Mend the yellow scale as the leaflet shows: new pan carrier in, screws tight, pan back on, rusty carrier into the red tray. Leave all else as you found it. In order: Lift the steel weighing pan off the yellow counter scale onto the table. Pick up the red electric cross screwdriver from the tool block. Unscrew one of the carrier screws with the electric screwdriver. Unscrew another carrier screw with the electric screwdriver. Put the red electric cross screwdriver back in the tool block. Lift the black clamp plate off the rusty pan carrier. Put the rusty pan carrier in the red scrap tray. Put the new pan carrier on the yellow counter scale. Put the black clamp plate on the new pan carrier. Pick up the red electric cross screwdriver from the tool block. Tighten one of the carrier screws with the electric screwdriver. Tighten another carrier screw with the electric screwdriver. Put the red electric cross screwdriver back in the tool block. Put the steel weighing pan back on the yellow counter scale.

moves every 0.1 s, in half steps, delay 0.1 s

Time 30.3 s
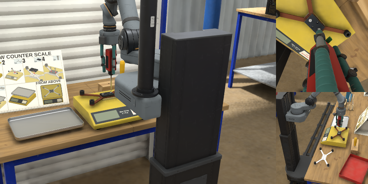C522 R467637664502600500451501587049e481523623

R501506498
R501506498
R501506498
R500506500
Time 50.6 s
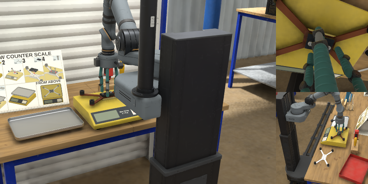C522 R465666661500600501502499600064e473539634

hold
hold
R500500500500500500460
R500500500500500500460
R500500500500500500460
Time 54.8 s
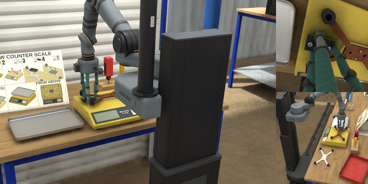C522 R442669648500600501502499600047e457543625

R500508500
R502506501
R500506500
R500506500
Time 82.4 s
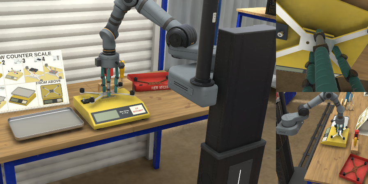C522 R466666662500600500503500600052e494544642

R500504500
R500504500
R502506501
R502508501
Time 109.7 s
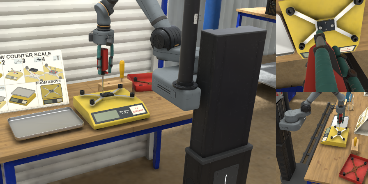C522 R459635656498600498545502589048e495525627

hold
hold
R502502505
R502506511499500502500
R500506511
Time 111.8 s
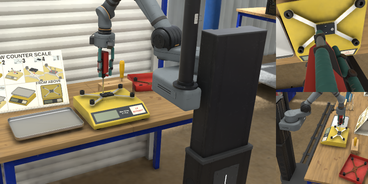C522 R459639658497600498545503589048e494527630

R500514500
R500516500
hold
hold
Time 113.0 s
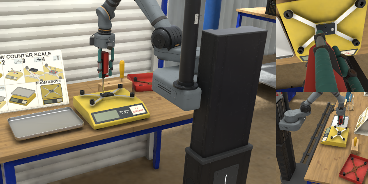C522 R459640658497600498545503589048e493527630

hold
R498518499
hold
R501516498
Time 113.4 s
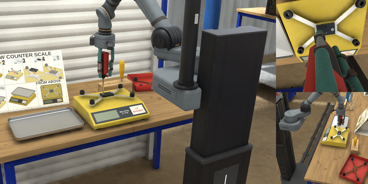C522 R459640658497600498545503589048e493527630

hold
hold
R498516499
R498518499
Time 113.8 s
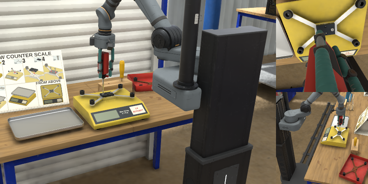C522 R459641658496600499544503590048e493527630

hold
hold
hold
hold
hold
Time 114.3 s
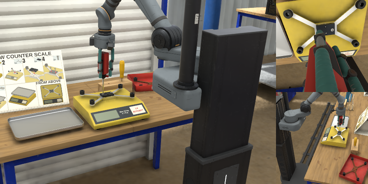C522 R459641658497600499543503590048e493527630

R498510499498494499500
R498504499500486500500
R501498498
R501490498500496500500
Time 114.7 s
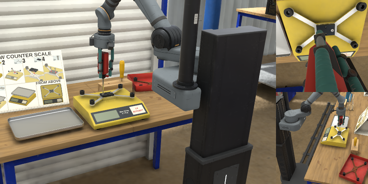C522 R459641658497600498538502593048e493527630

R501480498
R499476502
R502470511500502500500
R503466527500508500500
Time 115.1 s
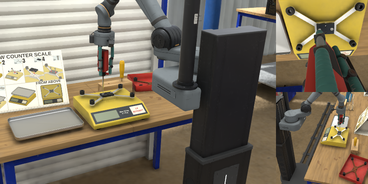C522 R459637658497600498537502593048e495526629

R503482555498516499500
R503504581498524499500
R505518594500526500500
R504520596502526501500
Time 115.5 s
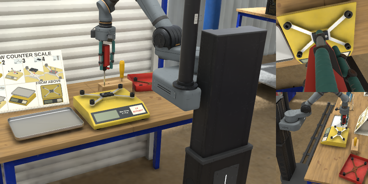C522 R460634672498600497550503587048e496528636

R505520592502526501500
R505518592501528503500
R505518594501526503500
R504520591502526501500
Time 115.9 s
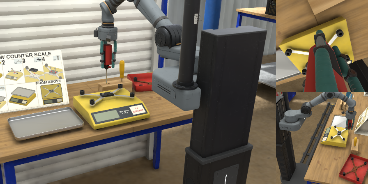C522 R461639693498600497567503574048e496539651

R504518585502524501500
R503514576502522501500
R501510558502516501500
R499508540504510501500
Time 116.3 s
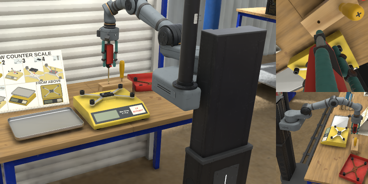C522 R462643710498600497579503561048e497556664

R498502521504506501500
hold
hold
hold
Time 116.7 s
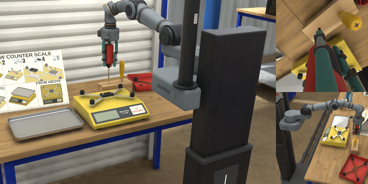C522 R462644714498600499581503559048e498563667

R499498502
R499500502
R501502503
R501502503
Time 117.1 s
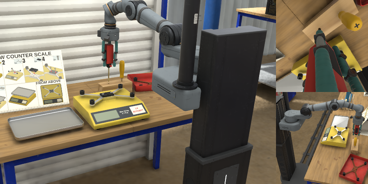C522 R462644714498600499581503559048e497563667

R499504502
R499506502
R500508500
R500506500
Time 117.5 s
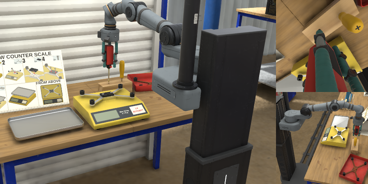C522 R462646715498600499581503559048e498565668

R500506500
R500508500
R500508500
hold
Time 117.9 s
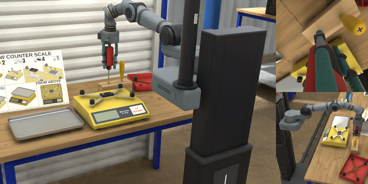C522 R462648715498600499581503559048e497566668

hold
hold
R501514498
R501530498
R501540498502500501500
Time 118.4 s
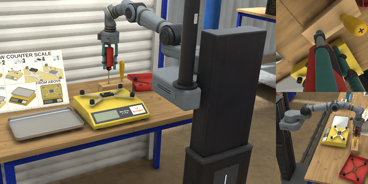C522 R462650715498600499581503559048e497566668

R501542498
R500540500
R500532500
R500522500
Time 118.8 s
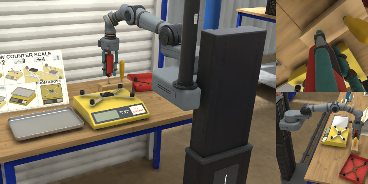C522 R462659715497600500581502559048e496570668

R500514500
hold
R500500500
hold
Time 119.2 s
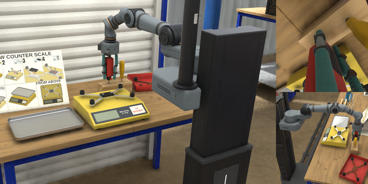C522 R462663715497600500581502559048e496572668

hold
R501500498500500500532
hold
hold
hold
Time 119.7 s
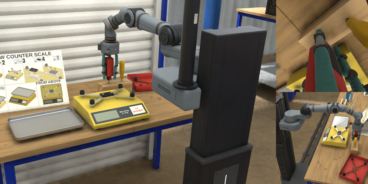C522 R462663715497600500581502559055e496572668

hold
hold
hold
hold
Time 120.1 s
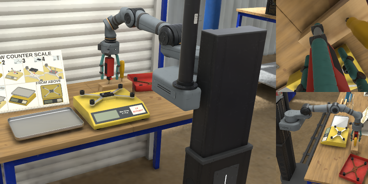C522 R462663715497600500581502559080e496572668

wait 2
R500476500
R500450500
R500434500
R500426500501500498500
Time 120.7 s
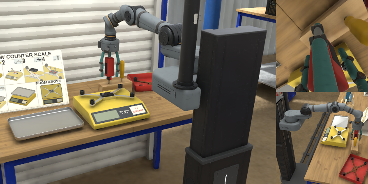C522 R462658715497600500581502559080e497568668

R500424500
R500424500
R502422501500500500500
R501424498500500500460
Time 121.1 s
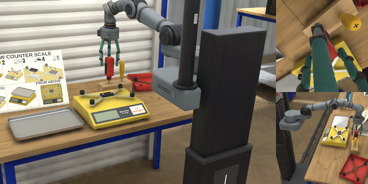C522 R462641715498600501581502559080e498561667

R496422488502498501500
R489430472504498500500
R478466445505496498500e479434443
R470506422506492496500e469438424
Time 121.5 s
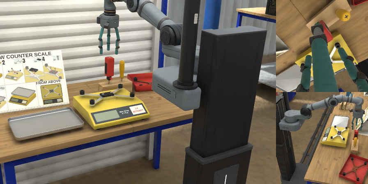C522 R461624712497600503580501559079e499551663

R462528410506492496500e466448421
R462534408506492496500
R466536410506492496500
R465536407506492496500
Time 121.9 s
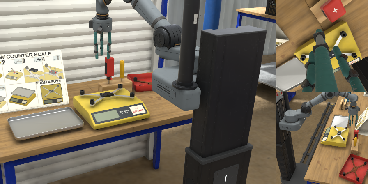C522 R453629694498600507577497564049e492539646

R463536407506492496500
R460536408507490494500
R462536408506490496500
R463536407504492495500
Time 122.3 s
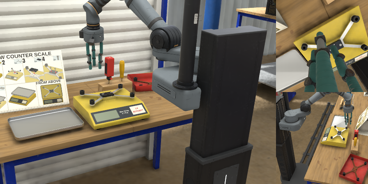C522 R445637673501599512572491569040e484536631

R462536408506492496500
R460536408506490496500
R463536407505492498500
R462536408505492498500
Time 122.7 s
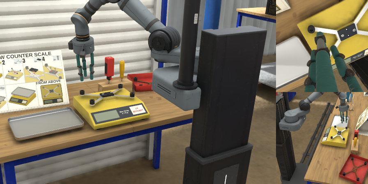C522 R436645653503599516567486573040e476538617

R462536408506490496500
R462536408506490496500
R462536408505492498500
R460536408507492498500
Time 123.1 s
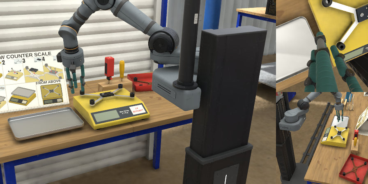C522 R428653633505598521562481576040e467543603

R460536408507490498500
R460536408505490498500
R462536410506492496500
R462536410505492498500
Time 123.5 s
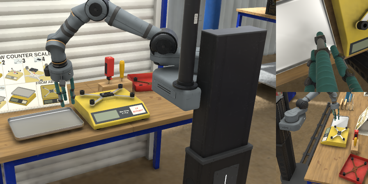C522 R419661612505596526556476579040e460552587

R463536413505492498500
R467532419505492498500
R473526436504492500500
R480518456
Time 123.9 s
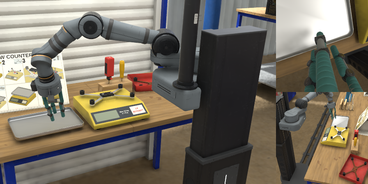C522 R411669593507595530551470581040e455566573

R490510477500498500500
R495504492500498500500
R498500499
hold
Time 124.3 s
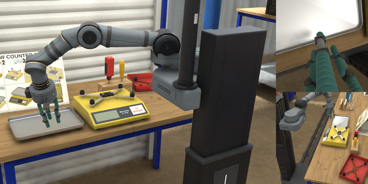C522 R408671586507595532548469582040e455572568

hold
R497514501
R497530501
R498546499
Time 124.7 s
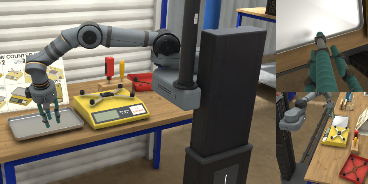C522 R408672586506595532548469582040e454573568

R498552499499500502500
R498546499
R498534499
R500518500
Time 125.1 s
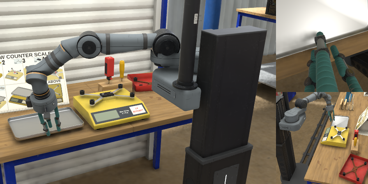C522 R408683586506595532549469582040e454583568

R500506500
hold
R500500500500500500460
hold
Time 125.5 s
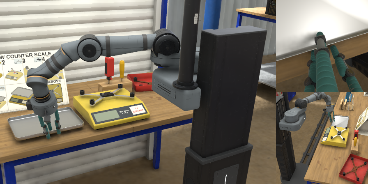C522 R408685586506595532549470582040e454585568

R498500499
hold
R500502500
hold
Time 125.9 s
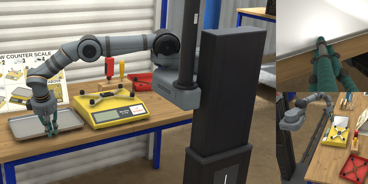C522 R408685586506595532549470582014e454585568

hold
hold
hold
hold
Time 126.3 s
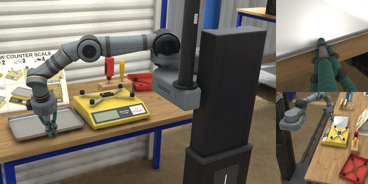C522 R408685586506595531548470582012e454585568

hold
R499502502
hold
R499502502
hold
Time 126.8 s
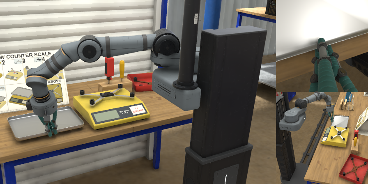C522 R408685586506595531548470582012e454586568

hold
R499498502
R500492500500500500500
R498488499
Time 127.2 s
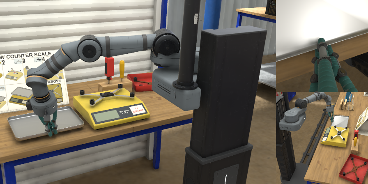C522 R408685586506595530548470582012e454585568

R496484499502502501500
R498476499
R498472499
R498466499
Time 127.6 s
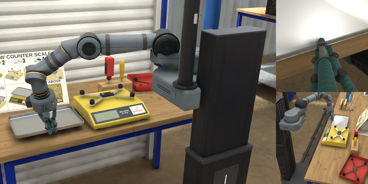C522 R408682586507595529549471582012e454583569

R500460500
R500442500
R504424501
R520418514
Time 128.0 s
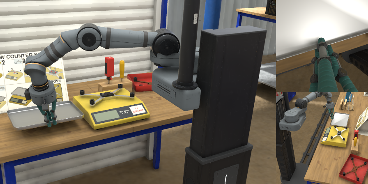C522 R408671586507595529549471582013e454574569

R540426530504500500500
R560448544e526412516
R575470555e530422522
R583484557e532432529
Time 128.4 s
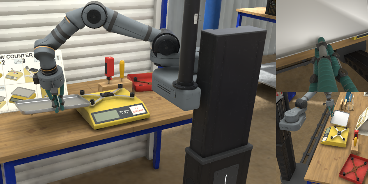C522 R418658594506595530548471583015e459554572

R584488565e529446535
R595496575501506496500e529456541
R589496570
R568496547501502496500
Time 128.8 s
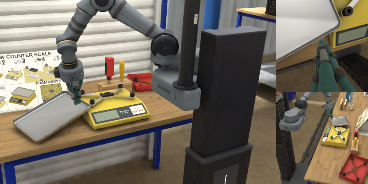C522 R436656607505595530549472583002e466540580

R531498518
hold
hold
R502500501500500500500
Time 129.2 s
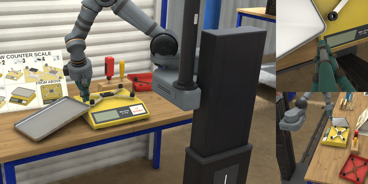C522 R442656611507595531549470582002e470536584

hold
R500498500
hold
Re506502500
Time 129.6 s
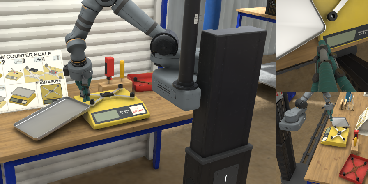C522 R442655611507595531549470582002e470536584

Re511506500
Re513508499
R501498498e516508498
Re518510498
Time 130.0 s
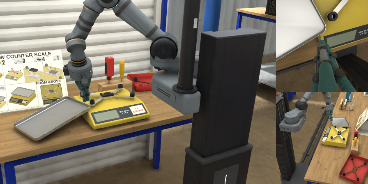C522 R442655611507595530549470582002e471537584

Re520514499
Re520516499
Re520518497
Re522520498
